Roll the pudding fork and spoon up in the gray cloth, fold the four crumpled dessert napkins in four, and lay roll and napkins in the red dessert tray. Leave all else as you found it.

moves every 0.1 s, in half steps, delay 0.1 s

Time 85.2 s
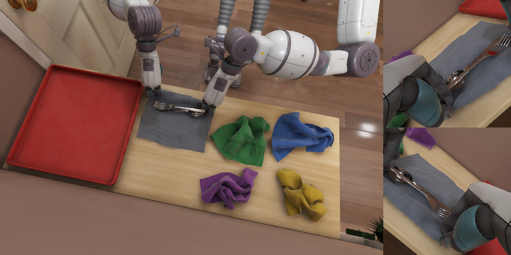C574 R470688342500600495496495400000t521549654i530562655m506561655e416651471 L522689328500600500538500593000t521449651i530432654m506435652e645660360

Rt504528488i499482492m501491495
hold
Rt504525489
hold
R497508499
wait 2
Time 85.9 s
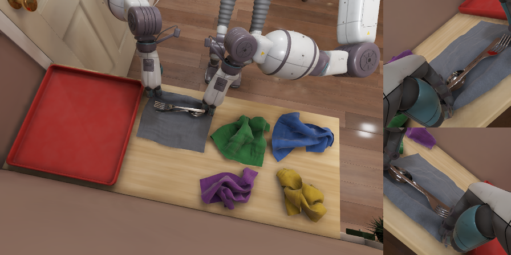C574 R470689342500600495496495400000t521553653i531562655m506557653e416651471 L522689328499600500538500593000t521449651i530432654m506435652e645660360

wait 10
R499498498t503521491i498485493m501497498
R499492498t502507496i499498498m500507500
R499488498t501491500i499511501m499519504
R500486500t500498501i499503500m500506502
R499490498t500495502i499503500m500505502
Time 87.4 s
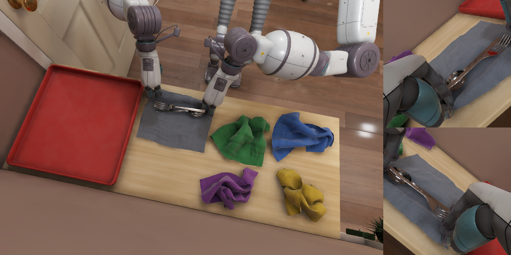C574 R470687342500600495496495400000t521553652i531565655m506563653e415651471 L522689328500600500538500593000t521449651i530432654m506435652e645660360

R497494497502502499500t500495501i499503499m500502499
R496498495t500491500i499508500m500508499
R495498493504502499500t500489500i499511500m500511500
R495500493504502499500t500488500i500512500m500511500
